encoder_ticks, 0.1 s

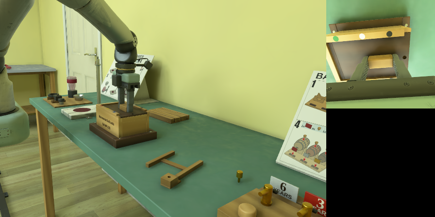R joints 81 56 78 121 116 -64 -149, 430 -166 111, 0 1 -100, 0 -100 -1, 49. Torso joints 520. Camera -11 -947 332, 60 77 -24, 79 -61 3
2968,2683,2937,3428,3373,1325,347,49,520

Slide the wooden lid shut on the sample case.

2966,2683,2936,3428,3373,1325,348,62,520
